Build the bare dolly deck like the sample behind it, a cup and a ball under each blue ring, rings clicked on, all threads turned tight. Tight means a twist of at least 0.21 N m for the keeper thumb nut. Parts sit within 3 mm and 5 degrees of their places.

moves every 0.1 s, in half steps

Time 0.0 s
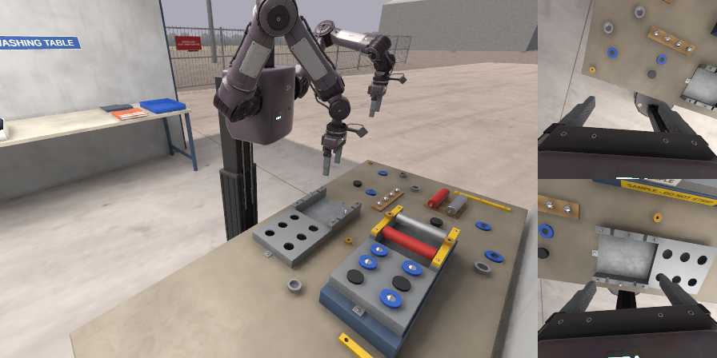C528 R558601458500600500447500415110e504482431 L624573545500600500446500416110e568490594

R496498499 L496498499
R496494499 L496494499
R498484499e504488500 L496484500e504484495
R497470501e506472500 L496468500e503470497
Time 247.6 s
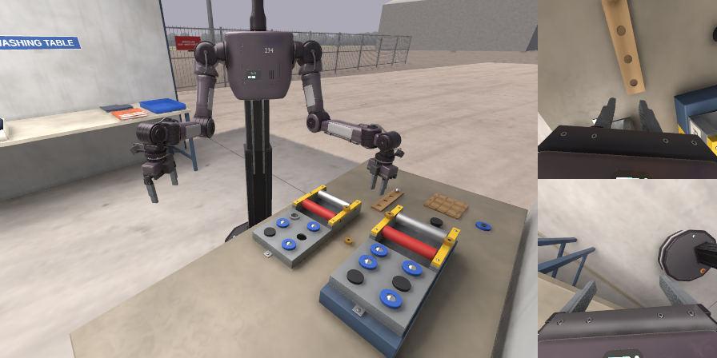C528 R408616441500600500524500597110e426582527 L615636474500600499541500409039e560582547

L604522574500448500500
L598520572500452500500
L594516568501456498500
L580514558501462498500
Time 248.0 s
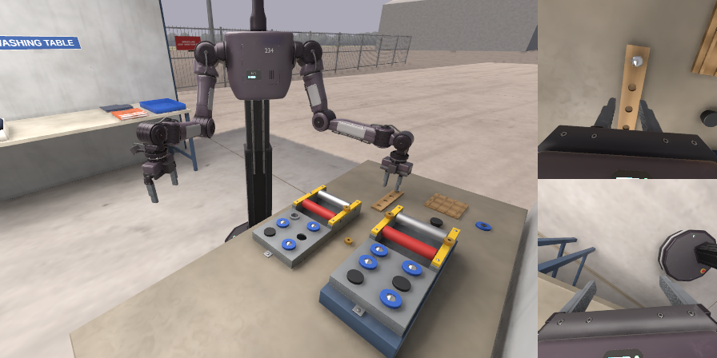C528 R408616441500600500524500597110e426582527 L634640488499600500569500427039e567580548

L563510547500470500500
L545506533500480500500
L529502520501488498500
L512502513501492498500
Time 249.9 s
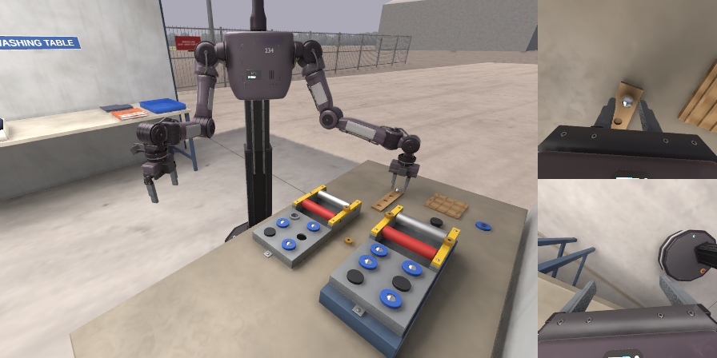C528 R408616441500600500524500597110e426582527 L649649498500600500583500444039e575577547

L499512502
L499504502
hold
hold
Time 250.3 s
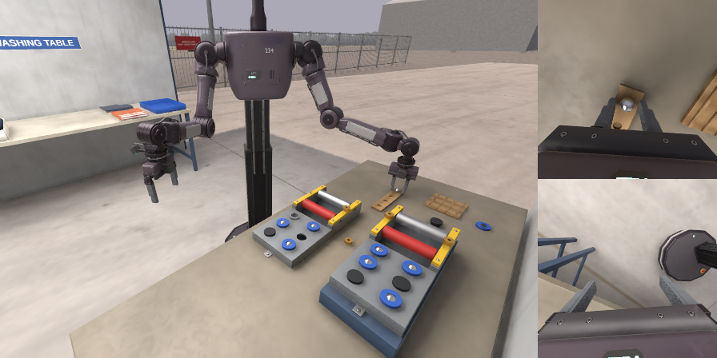C528 R408616441500600500524500597110e426582527 L649651498500600500583500445039e575577547

L497496501500500500473
hold
hold
hold
hold
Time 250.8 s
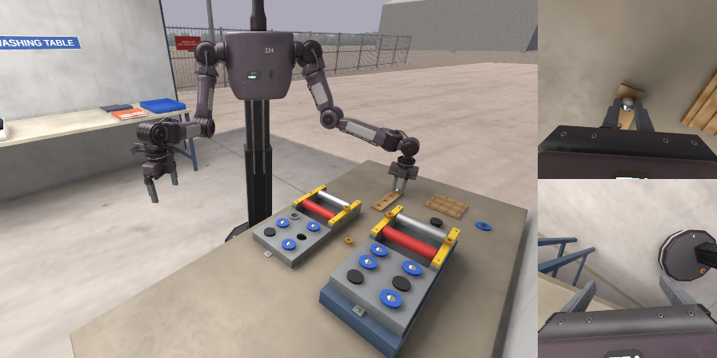C528 R408616441500600500524500597110e426582527 L649651498500600500583500445023e575577547

hold
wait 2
L499482502500494500500
L499464502500486500500
L497438503500476500500
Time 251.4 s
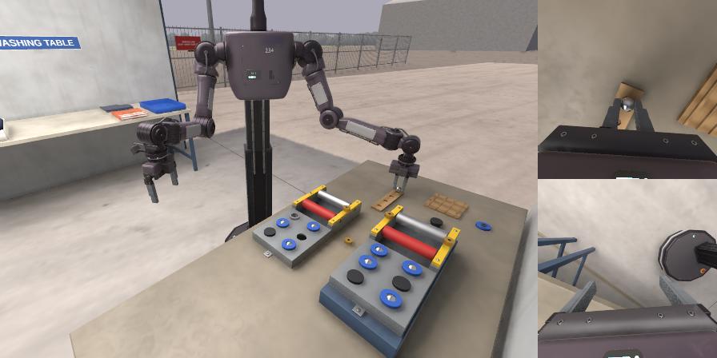C528 R408616441500600500524500597110e426582527 L649648498500600500585500447023e575577547

L497418503500470500500
L497410503500474500500
L497410503500482500500
L499414502500490500500
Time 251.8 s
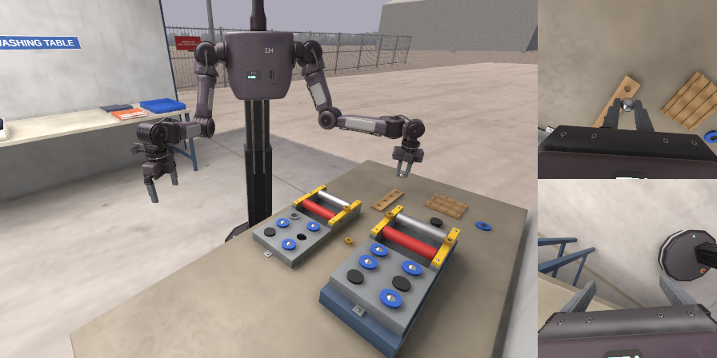C528 R408616441500600500524500597110e426582527 L649629498500600500594500466023e574578549

L499424502
L499444502
L499466502500498500500
L499484502
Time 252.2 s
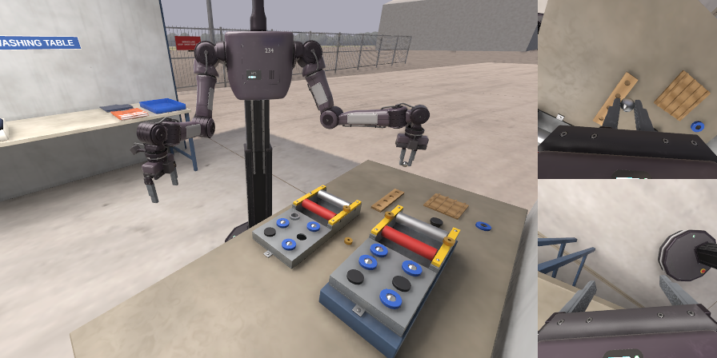C528 R408616441500600500524500597110e426582527 L649617498500600500595500468023e576577549

hold
L497496501
hold
B500501499
B503506493
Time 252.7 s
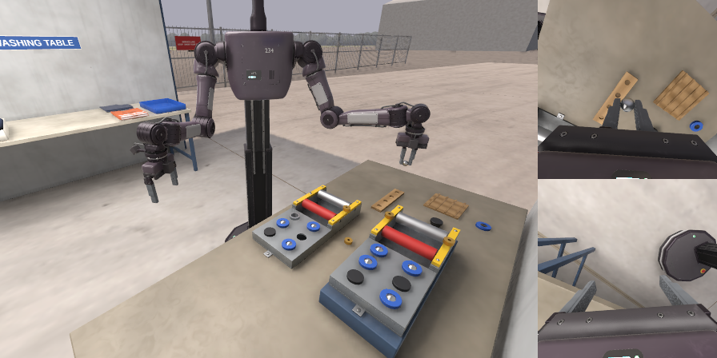C528 R408616441500600500524500597110e426582527 L649616498500600500595500468023e576577549

B508515480
B515526465
B521536452
B525544442
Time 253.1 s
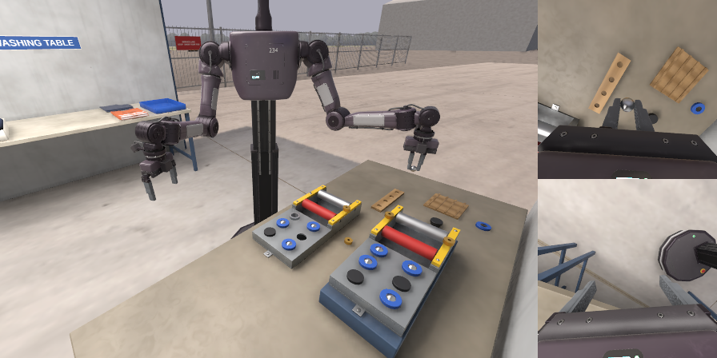C528 R406616445500600500533500594110e432582529 L651615479501600499591499459023e584577536

B529550434
B531553429
B532554428
B531552429
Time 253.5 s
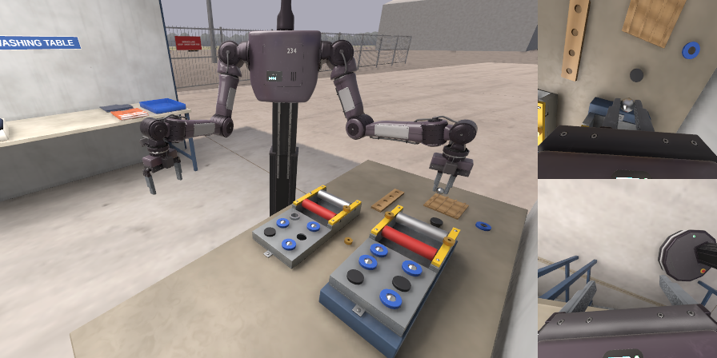C528 R405616454500600500552500585110e448582531 L652616435500600500581500441023e598577506

B529549433
B526544441
B521536451
B516527463
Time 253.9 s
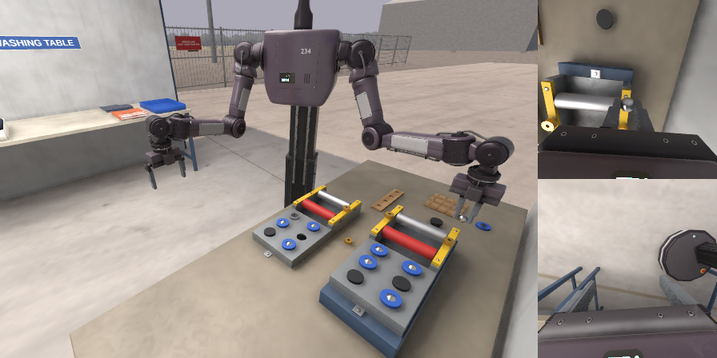C528 R405616461500600500567500574110e461582530 L644616398500600500568500427023e603577478

B510517477
L497494507 B504507491
hold
hold
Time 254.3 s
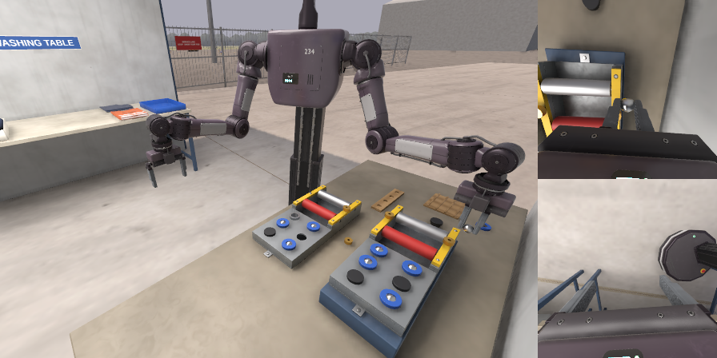C528 R405616463500600500570500571110e464582529 L641616389500600500565500424023e604577472

hold
hold
hold
hold
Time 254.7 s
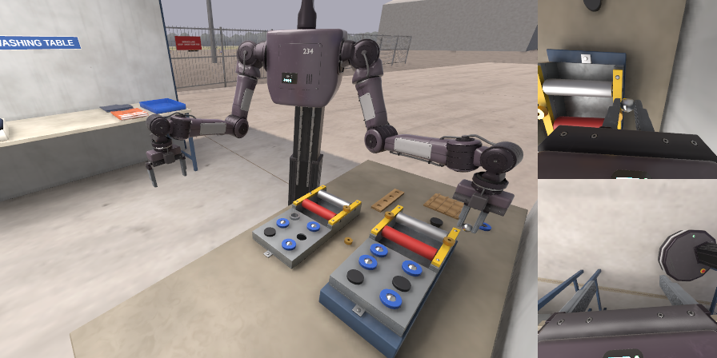C528 R405616464500600500570500572110e464582529 L641616390500600500565500424023e604577471

hold
hold
hold
L488496508500502500500
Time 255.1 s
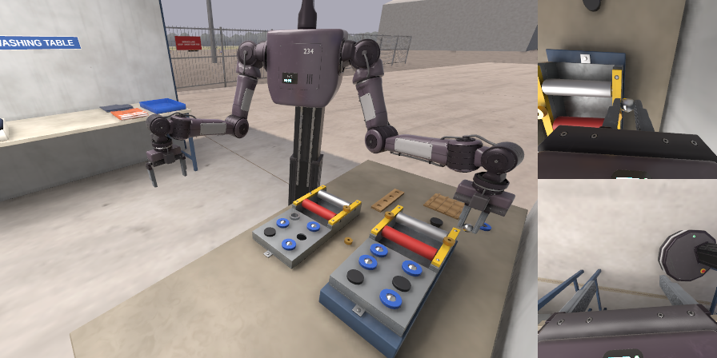C528 R405616464500600500570500572110e464582529 L641616390500600500565500424023e604577471

L473498515500506500500
L447500526500512500500
L424498539500518500500
L405496550500526500500
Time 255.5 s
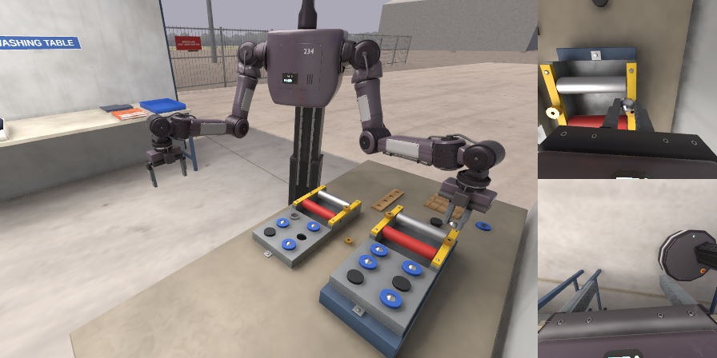C528 R405616464500600500570500572110e464582529 L630616395500600500558500419023e600581478

L392498556500530500500
L387498556502532501500
L388498554502534501500
L390500553500536500500
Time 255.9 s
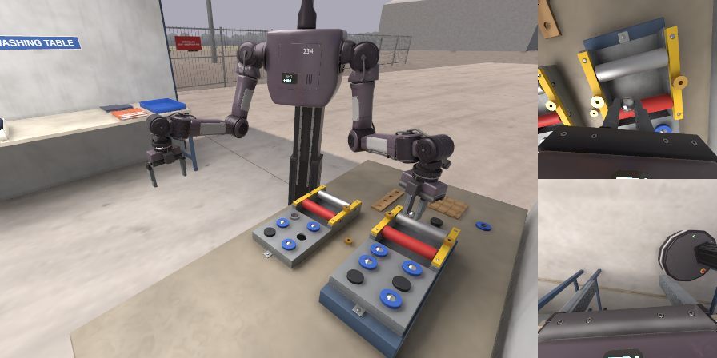C528 R404616464500600500570500572110e464582529 L606616406501600500537500407023e594585493

L392500554500538500500
L390500555502542501500e479504548
L390500555501544503500e481502542
L390506553499546502500e491500538
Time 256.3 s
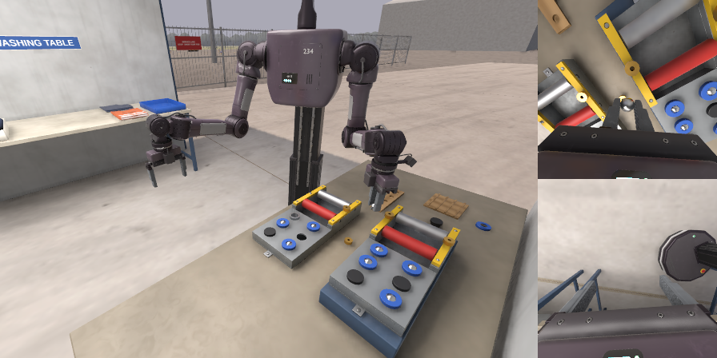C528 R404616464500600500570500572110e464582529 L581616418500600500507500400023e591586505

L390514553500548500500e498498532
L390528553502550501500
L390540553502552501500
L390552553499552502500
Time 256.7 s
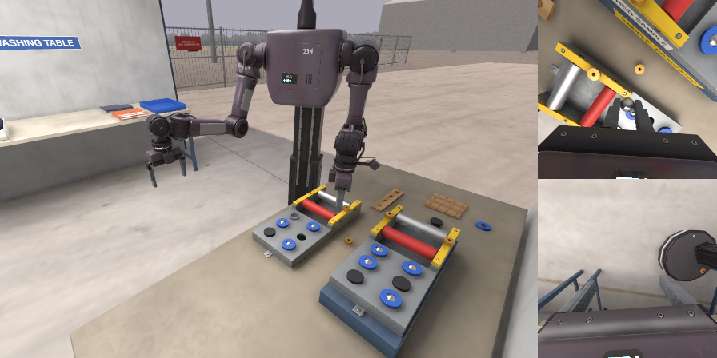C528 R404616464500600500570500572110e464582529 L557622429501600500469500405023e591586511

L393558552499550502500
L401554549500548500500
L412546542500542500500
L430536535501532503500
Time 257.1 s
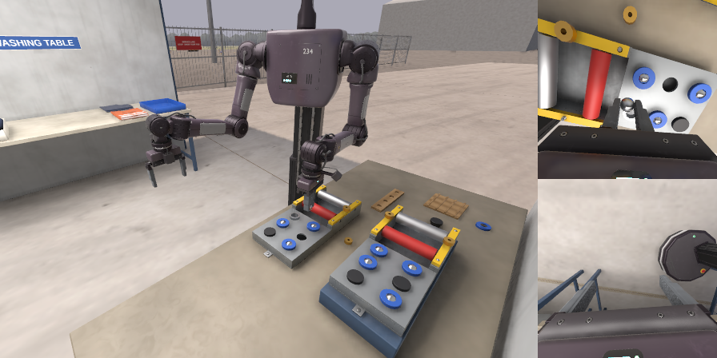C528 R404616464500600500570500572110e464582529 L537632439501600500441500420023e593586509

L447528526501524503500
L465518516500516500500
L480512512500510500500
hold
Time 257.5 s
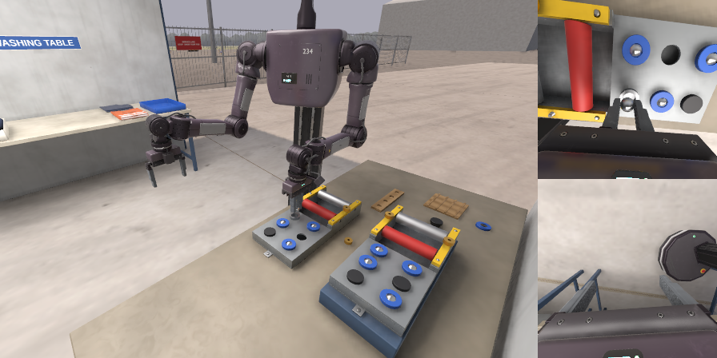C528 R404616464500600500570500572110e464582529 L525638444500600500428500431023e591586507

hold
hold
L502498501
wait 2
L504500500
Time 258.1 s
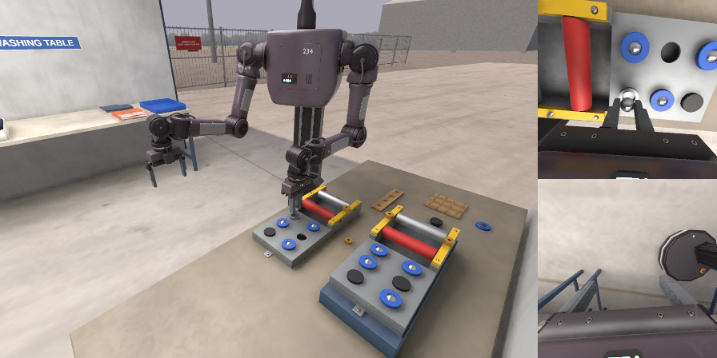C528 R404616464500600500570500572110e464582529 L525638444500600500428500431023e591586507

hold
hold
hold
L501506498498502499500
L497514497
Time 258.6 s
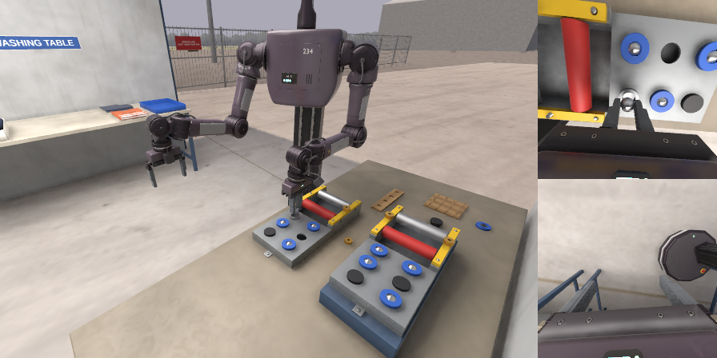C528 R404616464500600500570500572110e464582529 L525639444500600500427500431023e591586507

L498518499500500500500
L500520500
L502516501
L504510501500500500511
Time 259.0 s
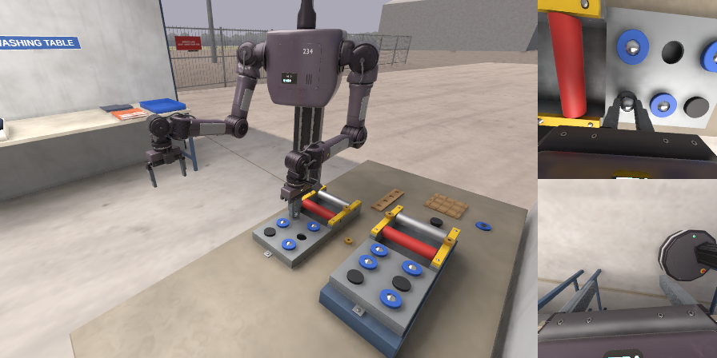C528 R404616464500600500570500572110e464582529 L524643443500600500427500431023e591586506

hold
hold
hold
hold
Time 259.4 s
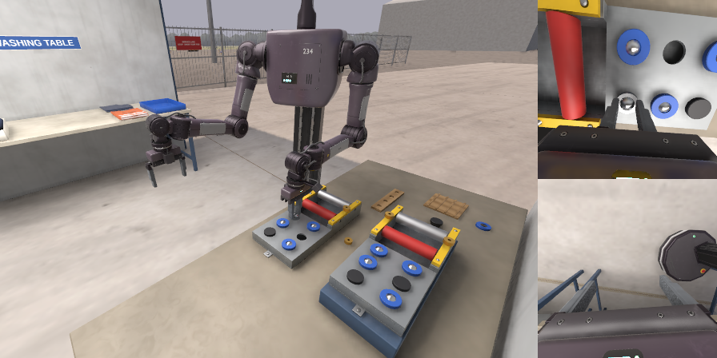C528 R404616464500600500570500572110e464582529 L525644444501600500427500432034e591586506

hold
hold
hold
L504480501
L512458498499496502521
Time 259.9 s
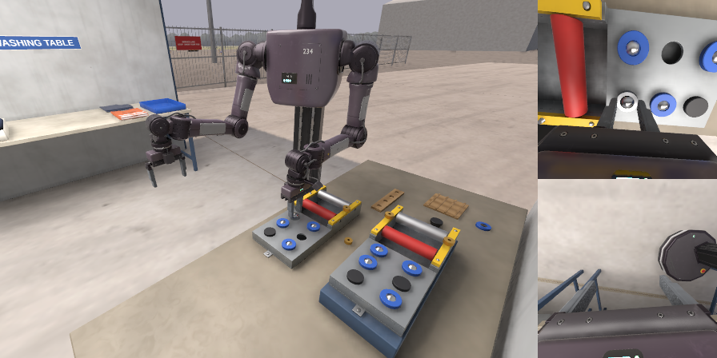C528 R404616464500600500570500572110e464582529 L525641443500600500427500431034e591586506

L532432489500488500500
L557416482500478500500
L586418474500466500500e501498524
L607434470500458500500
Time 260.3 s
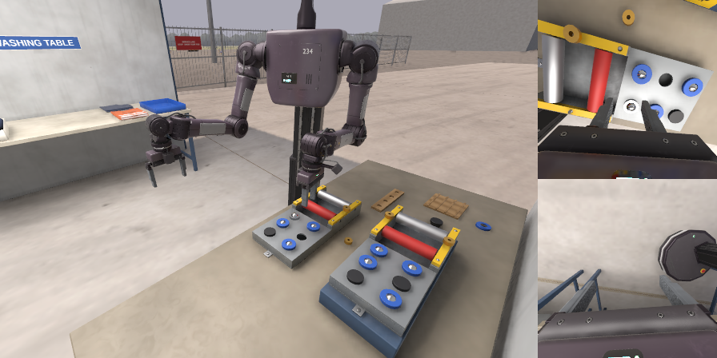C528 R404616464500600500570500572110e464582529 L539624439500600499443499418055e592586510

L620460468500452500500
L626482471500448500500
L627494473501444498500
L627498478501442498500
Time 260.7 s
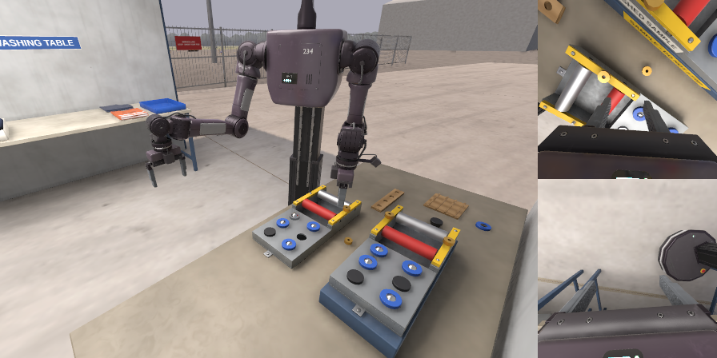C528 R404616464500600500570500572110e464582529 L566620432500600500479500402055e593585516

L628500482500442500500
L630502487500442500500
L630500494501442498500
L630500498501444498500e490502492
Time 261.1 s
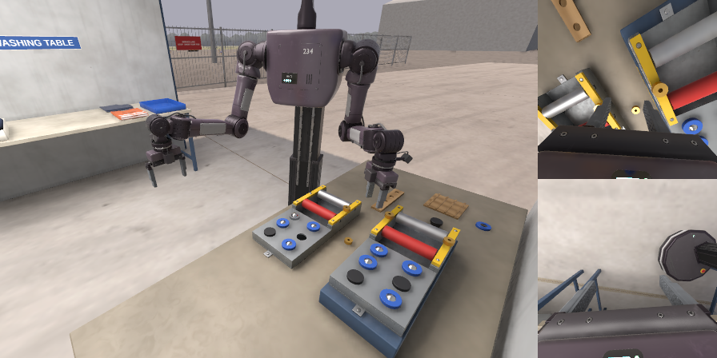C528 R404616464500600500570500572110e464582529 L594620430500600500522500402055e591584518

L630502503498444499500
L629502506498444499500
L627506510501446498500
L628516514501448498500
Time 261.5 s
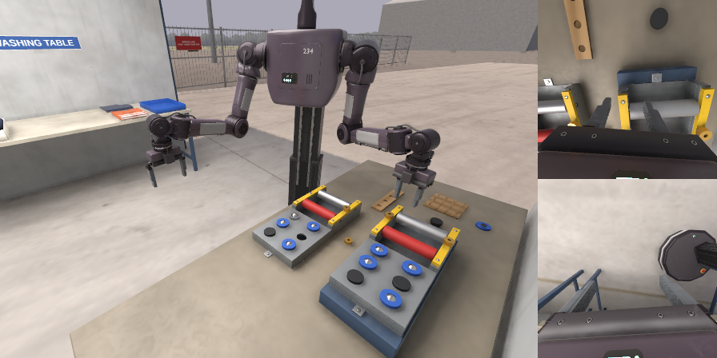C528 R404616464500600500570500572110e464582529 L621621432500600500559500420055e589585514

L630538520501450498500
L627560523500452500500
L616576527500458500500
L604580526499464497500
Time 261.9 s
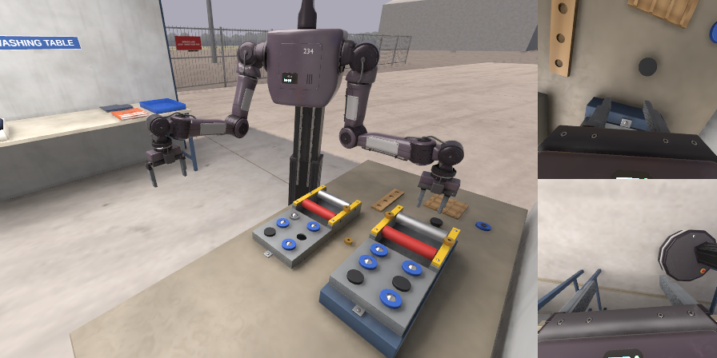C528 R405616464500600500570500572110e464582529 L647634437499600500583501444055e590586506

L585570523499470497500
L565558520501478498500
L543540515501484498500
L526522510
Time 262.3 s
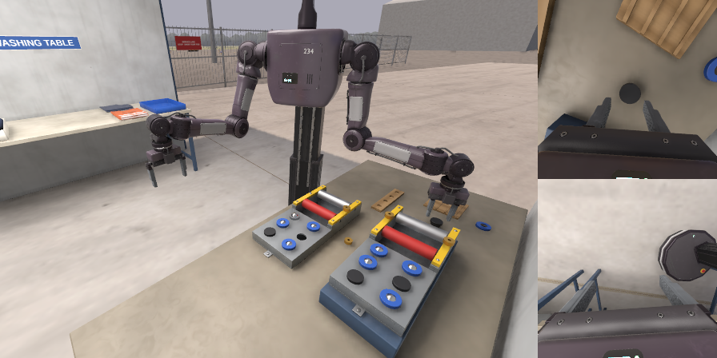C528 R405616464500600500570500572110e464582529 L660645441500600500590500457055e592586498

L510510506498496499500
L503502503
hold
hold
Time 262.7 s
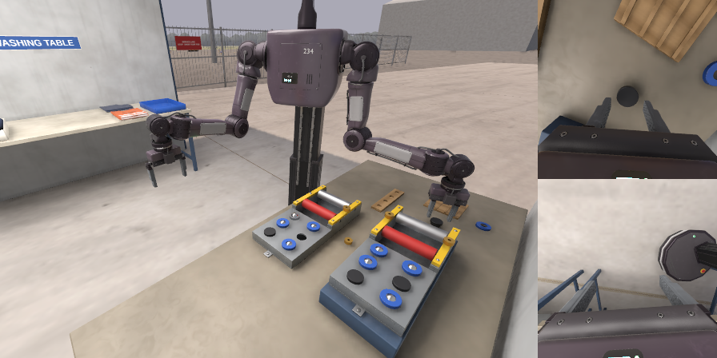C528 R405616464500600500570500572110e464582529 L661646441500600499591500458055e592586497

L504512506501500498500
L506524511
L503526508
L501520503
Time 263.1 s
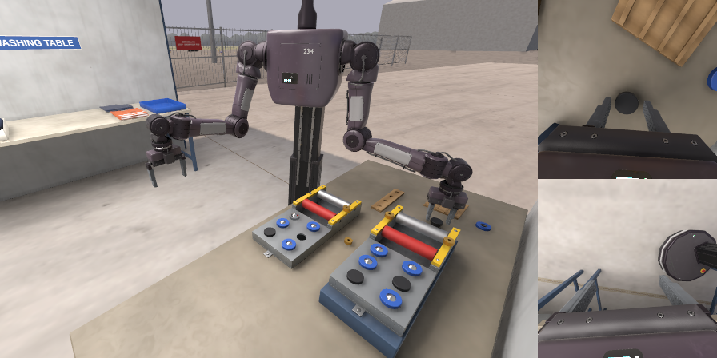C528 R405616464500600500570500572110e464582529 L662651442500600500591500458055e591586496

L499510502
hold
hold
L499498502500500500474
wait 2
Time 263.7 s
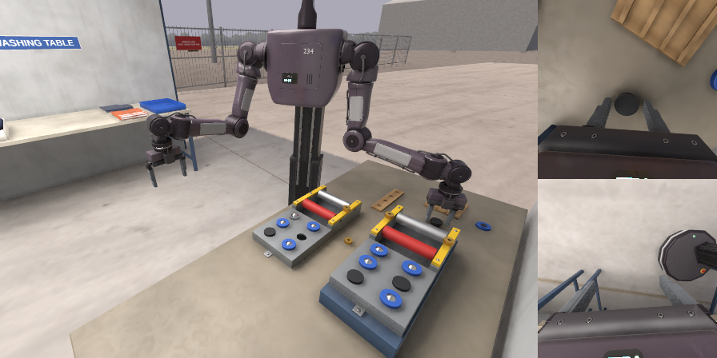C528 R405616464500600500570500572110e464582529 L662652442500600500591500458055e591586496

hold
hold
hold
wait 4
L499498504
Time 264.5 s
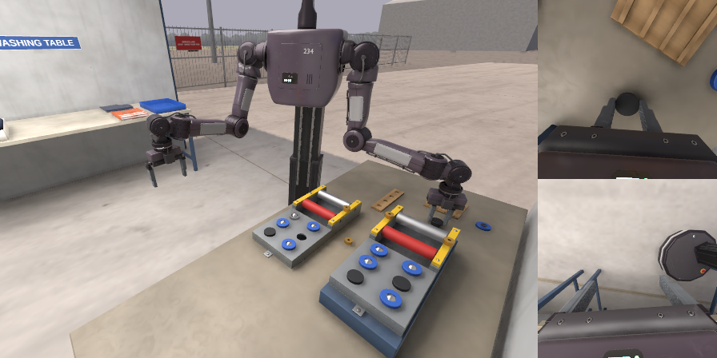C528 R405616464500600500570500572110e464582529 L662652442500600500591500458040e591586496

hold
hold
hold
L497482501
L491460501500502500500
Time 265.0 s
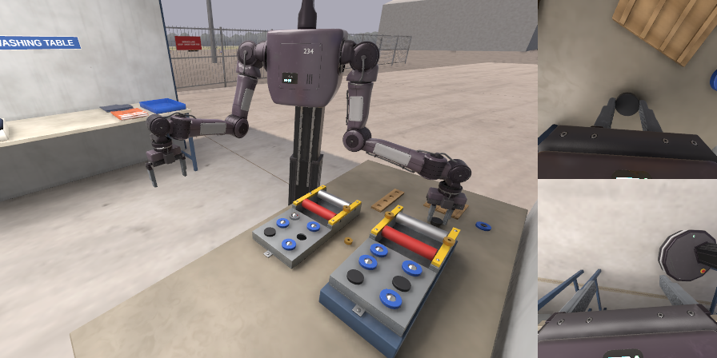C528 R405616464500600500570500572110e464582529 L661650442501600500591500458040e591586497

L469434496500508500500
L445414491500512500500
L417404486500520500500
L395404484501526503500e497498555
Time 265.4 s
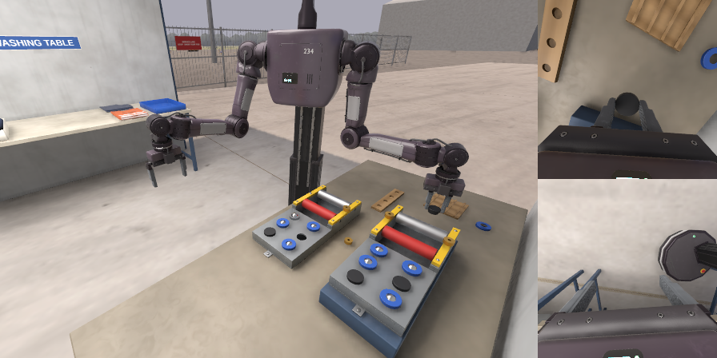C528 R405616464500600500570500572110e464582529 L650633440501600500586499450040e591586507

L380414482501532503500
L377428479499536502500
L375454478499538502500
L378478477501540503500
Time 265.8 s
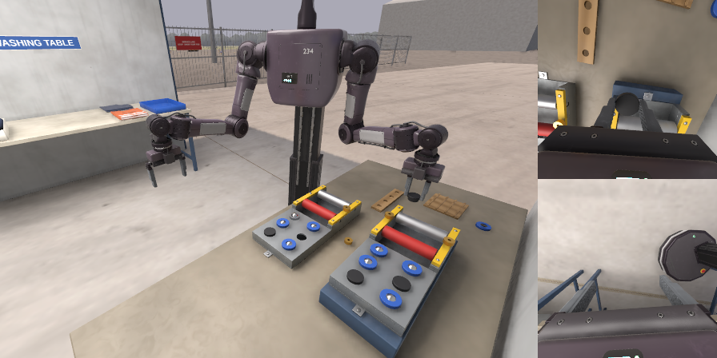C528 R404616464500600500570500572110e464582529 L624618435501600500571499429040e591585516

L378492477502542501500
L378498477500544500500
L378500477499546502500
L378500477499546502500
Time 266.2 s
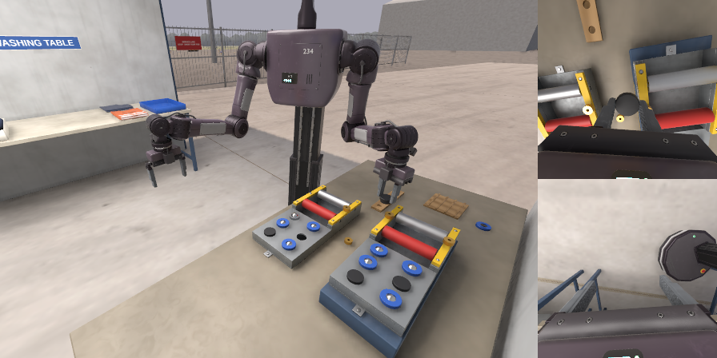C528 R404616464500600500570500572110e464582529 L600617430501600500548500412040e594584517

L376500476499544502500
L378500477499542502500
L378502477499540502500
L378506477500538500500
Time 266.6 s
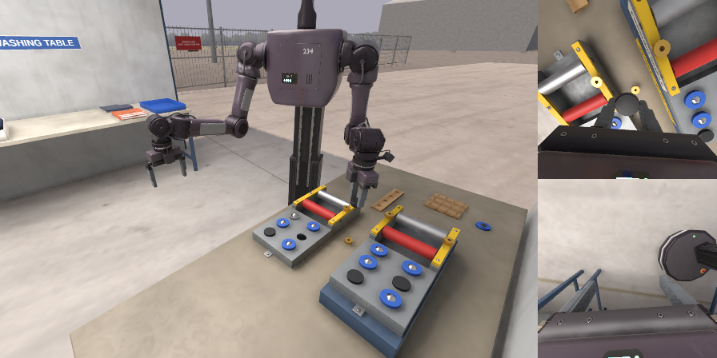C528 R404616464500600500570500572110e464582529 L570617425501600500514500401040e594586509

L378524477500534500500
L379544475499532502500
L387564476499528502500
L400574480499522502500
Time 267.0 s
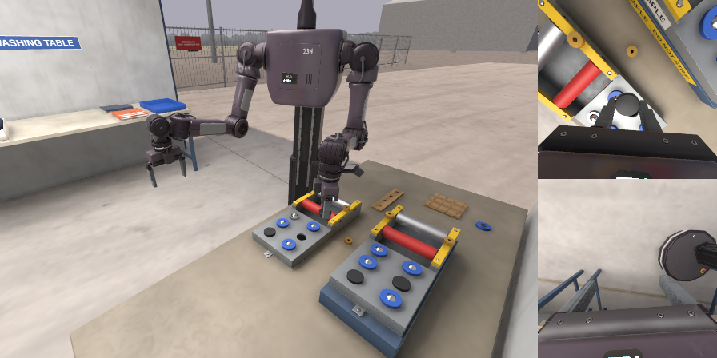C528 R404616464500600500570500572110e464582529 L544626419501600501490501400040e587586497

L418568484499516502500
L436554487497512501500
L458536492497508501500
L475522497499506502500
